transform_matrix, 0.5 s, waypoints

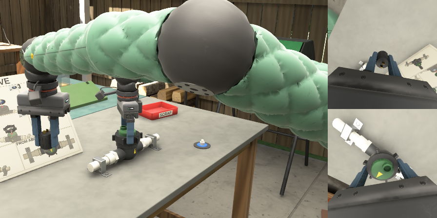R 778 299 84, 0 0 -100, 82 -58 0, 81. L 749 615 168, 0 0 -100, 85 52 0, 30. Camera 38 1082 511, 58 -76 -30, -79 -61 3
right matrix: 0.577 0.816 -0.001 0.778 0.816 -0.577 0.003 0.299 0.002 -0.003 -1.000 0.084; gripper: 0.081
left matrix: -0.522 0.853 -0.001 0.749 0.853 0.522 -0.001 0.615 0.000 -0.001 -1.000 0.168; gripper: 0.030

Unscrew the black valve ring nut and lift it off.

right matrix: 0.578 0.816 -0.001 0.773 0.816 -0.578 0.003 0.295 0.002 -0.003 -1.000 0.132; gripper: 0.066
left matrix: -0.521 0.853 -0.001 0.749 0.853 0.521 -0.001 0.615 -0.001 -0.002 -1.000 0.168; gripper: 0.016
